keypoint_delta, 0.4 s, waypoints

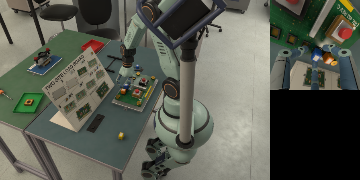R -48 929 1030, -5 99 -11, -38 -12 -92, 48, tips 0 -30 146, 30 15 146, -28 16 146. Base. Camera 987, 0 68 73, 100 -1 0

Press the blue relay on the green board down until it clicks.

R500474498497499492503501508t500502501i494498501m504498501 B500500500
